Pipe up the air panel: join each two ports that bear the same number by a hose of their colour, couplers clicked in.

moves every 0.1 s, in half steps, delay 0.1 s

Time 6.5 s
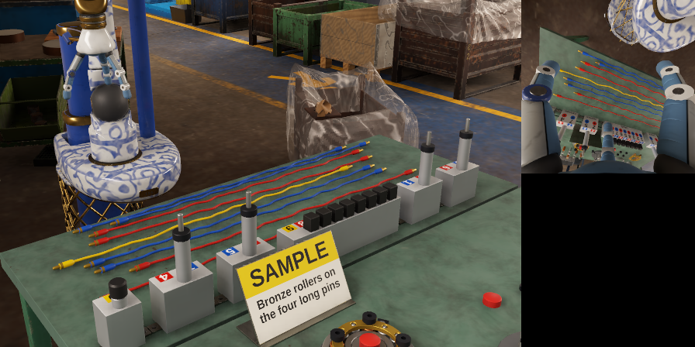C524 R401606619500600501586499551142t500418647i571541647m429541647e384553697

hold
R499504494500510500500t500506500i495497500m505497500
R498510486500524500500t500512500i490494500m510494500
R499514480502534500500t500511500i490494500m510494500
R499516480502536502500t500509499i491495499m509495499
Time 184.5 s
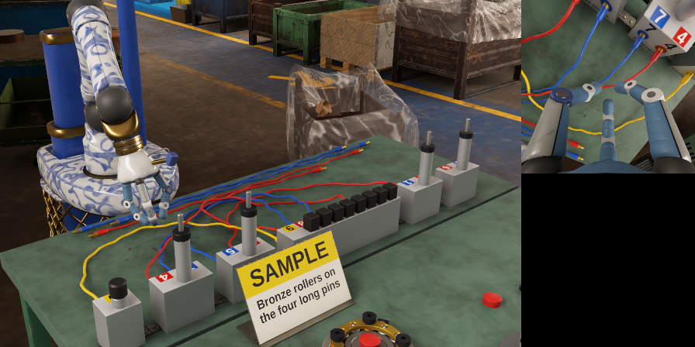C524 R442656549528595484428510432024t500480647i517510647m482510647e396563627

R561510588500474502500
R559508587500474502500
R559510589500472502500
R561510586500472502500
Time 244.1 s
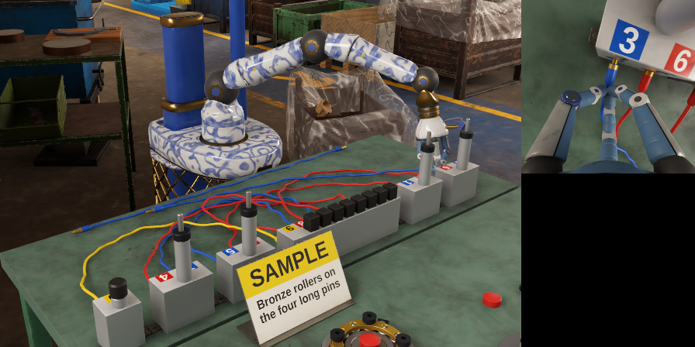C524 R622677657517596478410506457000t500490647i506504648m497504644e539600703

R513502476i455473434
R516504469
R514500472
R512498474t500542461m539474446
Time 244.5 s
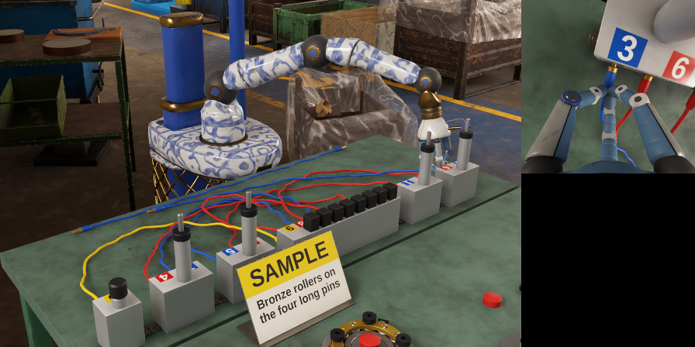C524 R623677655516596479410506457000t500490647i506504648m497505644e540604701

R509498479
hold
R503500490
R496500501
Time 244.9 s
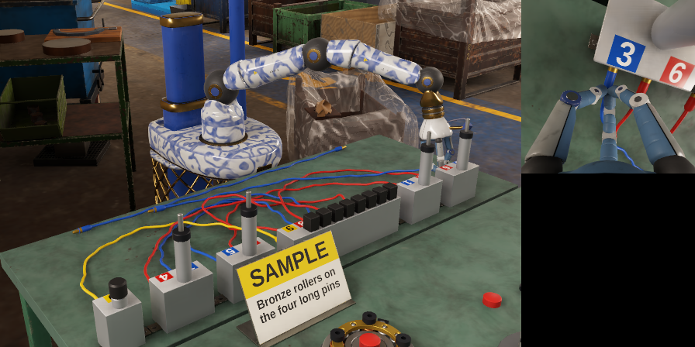C524 R623677655516597479410506457000t500490647i506504648m497505644e540605700

R497500505
R497500505
R496498503
hold
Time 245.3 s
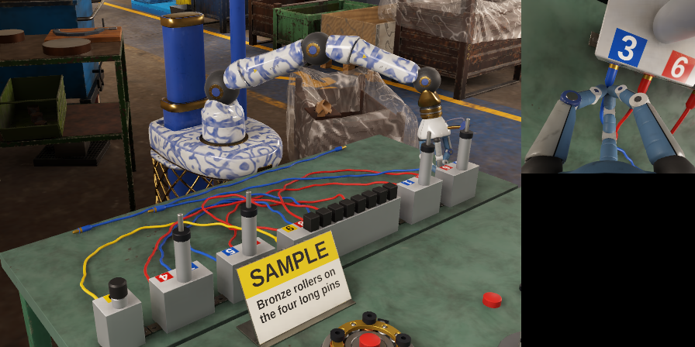C524 R623677656517596478410506457000t500490647i506504648m497504644e539601702

Rt500540466i456474442m537476453
Rt500543461i455473434m539475446
Rt500542462i455473436m539475447
Rt500533474i462478455m531479464
Rt500511491i486491485m509492491
Rt500493499i508504498m488504502
Rt500491500i512506499m485506503
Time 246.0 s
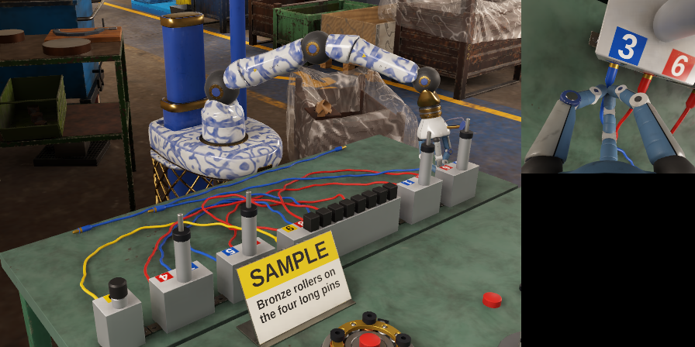C524 R623677656517596478410506457000t500489647i506504648m497504644e539601703

Rt500490501i512508500m482507505
Rt500495501i507505501m485506504
Rm489504502
Rt500501500i499500501
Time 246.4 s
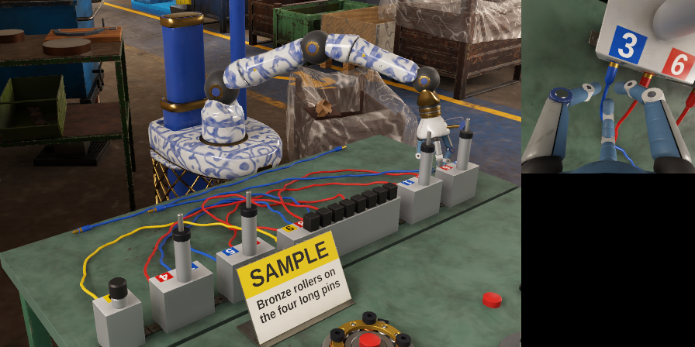C524 R622677656517596478410506457025t500479647i518510646m483510646e539600703

hold
R500494500i499499500m498500501
R497470505m500499501
R490444514m502498501
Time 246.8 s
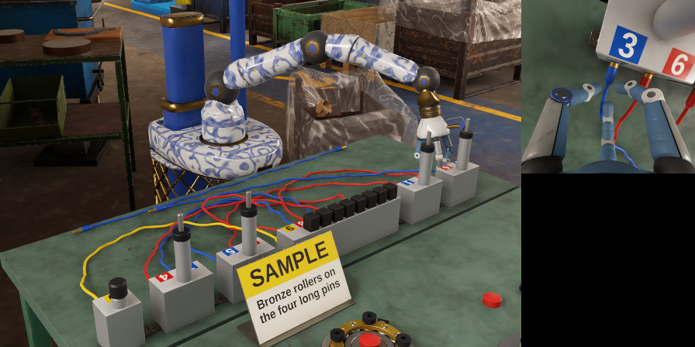C524 R622676656517596478410506457028t500480647i517510647m477513647e539600703

R478426529500506500500m505498499
R464422542500512500500m506498499
R444434546500518502500
R423454541500522502500
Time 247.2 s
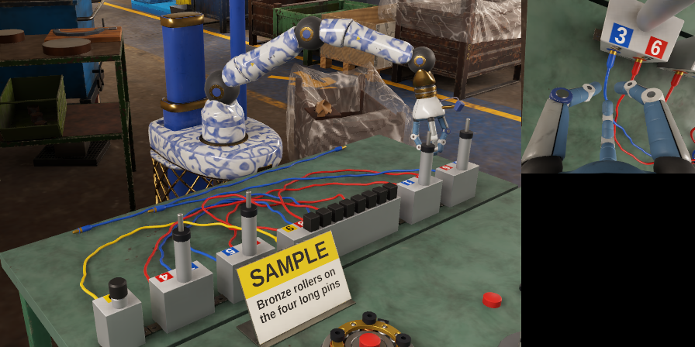C524 R619664661517596477409506460026t500480647i517510647m479511648e533589708

R408478519500524502500
R396494497500524502500
R394504481501524504500
R394508477501524504500
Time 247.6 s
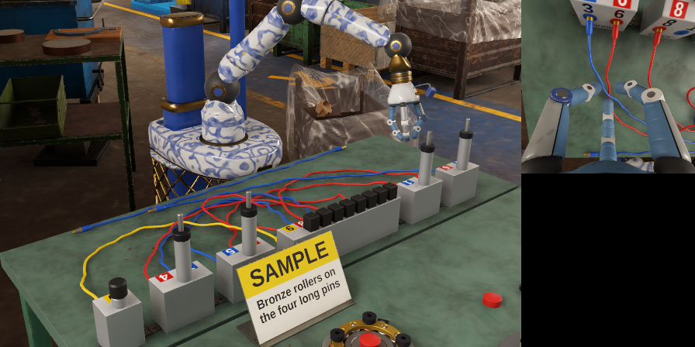C524 R598656667512596474403506477023t500480647i517510647m483510647e520573716

R395510475500524502500
R395510473500524502500
R395510473501524504500
R395510475501524504500
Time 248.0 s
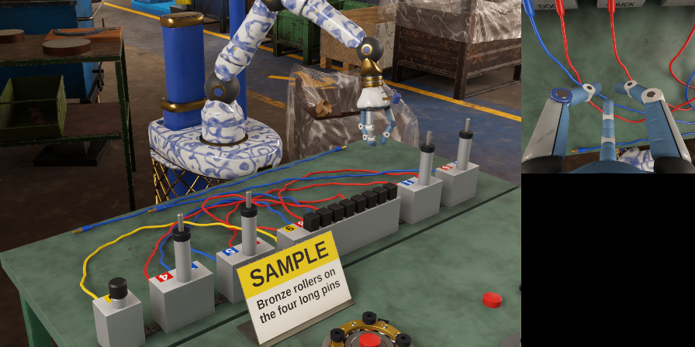C524 R578657662508596473400506492023t500480647i517510647m483510647e508564718

R395510475501524504500
R395510475500524502500
R397510474500524502500
R397510474501522504500
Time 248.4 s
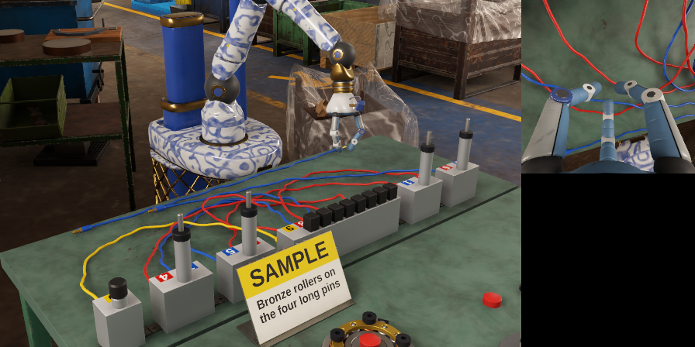C524 R555660656501596473401504511023t500480647i517510647m483510647e497559718

R395510475503522504500
R397508474500524502500
R397508474500524502500
R397510474500522502500
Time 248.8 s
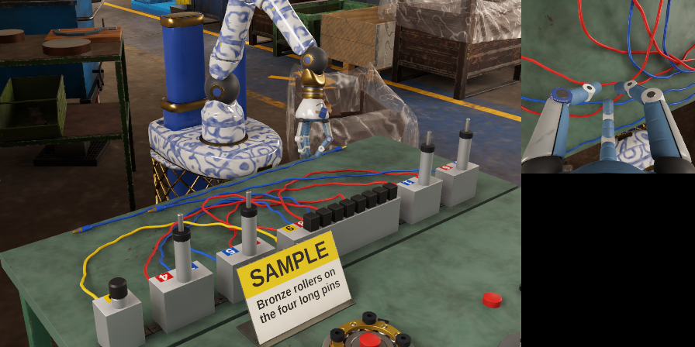C524 R529662650495596474405504530023t500480647i517510647m483510647e488556718

R397510474500524502500
R397508474500524502500
R397508474500522502500
R397510474501522504500
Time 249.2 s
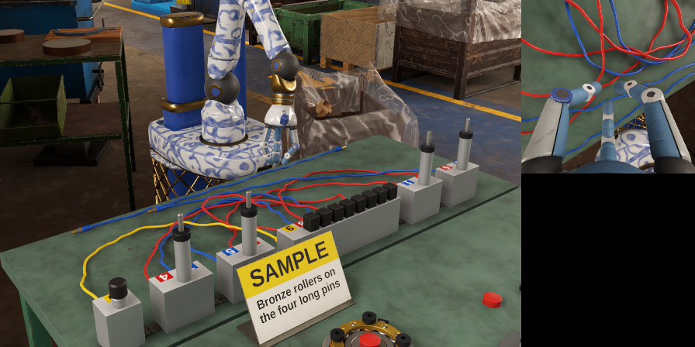C524 R506664645490596475412503547023t500480647i517510647m483510647e481555717

R397510474501524504500
R397510474500524502500
R395510473500524502500
R395510473500524502500
